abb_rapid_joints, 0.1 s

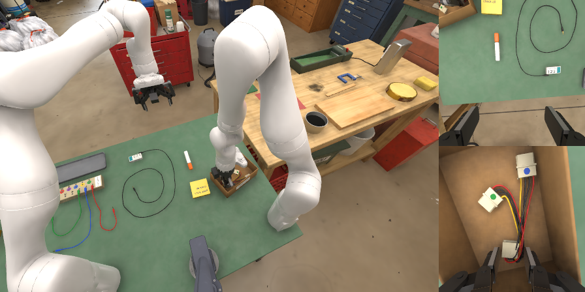R joints 48 30 15 141 -34 13 -86, 273 -174 -5, 1 0 -100, -100 -10 -1, 35. L joints 26 40 -18 53 12 88 140, 543 11 252, 0 0 -100, 0 100 0, 85. Camera -90 -24 777, 56 -19 -80, -33 -95 0
T_ROB_R: MoveAbsJ [47.9,29.7,15.1,140.6,-34.3,12.5,-85.6], vmax, fine, tool0;
T_ROB_R: g_MoveTo 34.6;
T_ROB_L: MoveAbsJ [25.7,40.3,-18.0,52.7,11.5,88.4,140.1], vmax, fine, tool0;
T_ROB_L: g_MoveTo 85.4;

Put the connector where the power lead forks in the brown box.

T_ROB_R: MoveAbsJ [53.1,26.0,21.7,139.9,-30.5,17.8,-88.7], vmax, fine, tool0;
